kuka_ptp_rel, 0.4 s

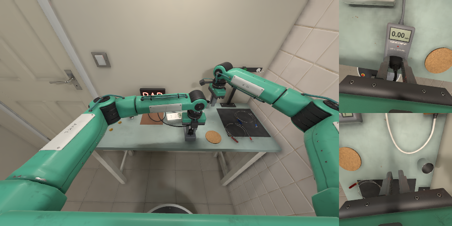R joints 84 38 -81 79 -96 95 -58, 696 -258 116, 0 0 -100, 99 15 0, 14. L joints 80 4 -87 89 79 -92 86, 524 -111 61, 1 0 -100, 2 -100 0, 28. Torso joints 586. Camera 139 -1 561, 72 1 -69, 2 -100 0

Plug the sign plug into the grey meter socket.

R: PTP_REL {A1 -0.03, A2 0.05, A3 0.00, A4 0.11, A5 -0.02, A6 -0.03, A7 0.06}
L: PTP_REL {A1 0.09, A2 -0.28, A3 -0.16, A4 -0.21, A5 0.10, A6 -0.34, A7 0.04}
L: GRIP(50.3)
